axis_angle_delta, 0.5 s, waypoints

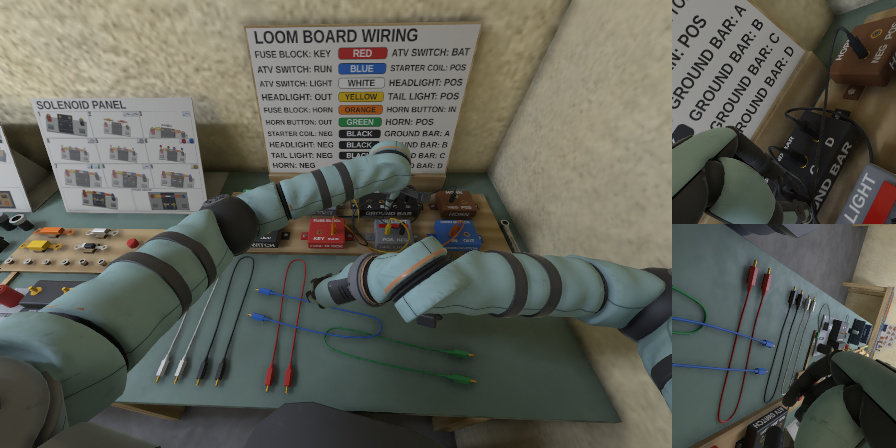R 347 90 146, 71 26 -65, -54 80 -27, 12, tips 14 22 90, 14 57 91, 6 36 63. L 622 19 77, 1 5 -100, -100 7 -1, 2, tips 13 -28 105, 14 -47 106, 5 -38 52. Base. Head 14 43. Camera 120 20 545, 64 18 -74, 24 -97 -2

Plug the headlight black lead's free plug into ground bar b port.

right position: 0.0 0.0 0.0; gripper: 1.2; thumb: 0.0 0.0 0.0; index: 0.0 0.0 0.0; middle: 0.0 0.0 0.0
left position: 3.7 1.4 0.2; rotation: -0.96 -0.20 -0.18 0.1; gripper: 0.0; thumb: 0.1 -1.0 -0.3; index: 0.2 1.0 -0.3; middle: 0.0 0.0 0.0
base: 0.0 0.0 0.0
